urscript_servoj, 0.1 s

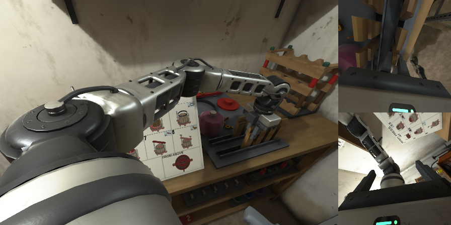R joints 54 48 -93 141 -8 12 0, 168 60 274, -25 96 11, -50 -3 -86, 110. L joints 84 29 -96 58 -89 80 14, 578 227 106, 1 -1 -100, -26 -97 1, 16. Torso joints 477. Base. Head 57 38. Camera 87 73 523, 43 66 -61, 84 -54 0
servoj([0.9435, 0.8321, -1.6304, 2.4586, -0.1464, 0.2123, 0.0042]) # right
rq_move(0) # right
servoj([1.4729, 0.5056, -1.6683, 1.0092, -1.5619, 1.3939, 0.2438]) # left
rq_move(219) # left
set_torso([0.477])
set_base([0.000, 0.000, 0.0000])
set_head([0.9989, 0.6610])

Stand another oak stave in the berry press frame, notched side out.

servoj([1.4727, 0.5060, -1.6683, 1.0091, -1.5622, 1.3938, 0.2409]) # left
rq_move(255) # left
